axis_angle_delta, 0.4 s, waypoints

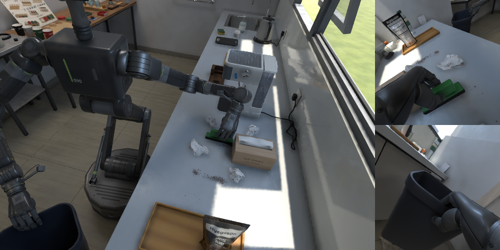R 541 -65 705, 32 34 -88, 60 65 47, 0, tips 15 38 124, 22 54 125, 5 52 125, -12 53 121, -27 61 108. L 47 614 850, -8 -21 -98, -98 19 4, 13, tips 16 -30 125, 22 -57 126, 4 -58 125, -12 -56 122, -27 -56 109. Base. Camera 797 510 1583, -73 -6 -68, -14 99 7

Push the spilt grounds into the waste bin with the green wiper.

right position: 0.0 0.0 0.2; rotation: 0.64 -0.12 -0.76 0.5; gripper: 0.0; thumb: 0.3 3.5 -1.9; index: -0.2 -1.5 -0.7; middle: 0.0 -1.2 -0.7; ring: 0.0 -0.4 -0.2; little: 0.0 0.0 0.0
left position: 2.4 -0.2 -0.1; rotation: 0.22 -0.85 0.47 0.7; gripper: 0.0; thumb: 0.1 -3.0 -1.2; index: -0.2 1.8 -0.8; middle: 0.0 0.2 -0.1; ring: 0.1 0.3 -0.1; little: 0.1 0.2 -0.1
base: 0.0 0.0 0.0
